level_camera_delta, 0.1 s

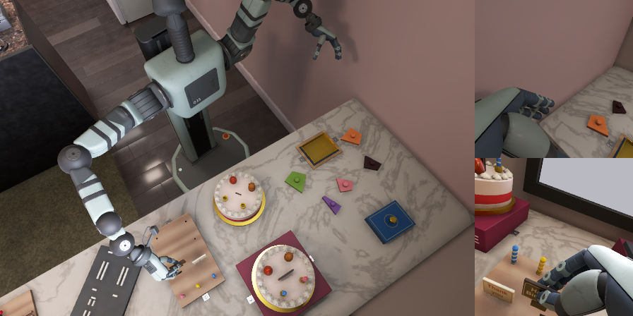R -250 1020 113, 47 86 21, 41 0 -91, 0, tips 12 30 104, 20 41 105, 5 43 105, -8 34 51. L 304 868 855, 1 66 -76, -98 -15 -14, 81, tips 13 10 103, 18 -89 104, 3 -89 105, -11 -90 102. Base. Camera 1133, -4 90 44, 100 5 0

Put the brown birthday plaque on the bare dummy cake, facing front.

R531475539500516501500t503519492i496490495m499491495r500500499 L500500501500500500500 B500500500
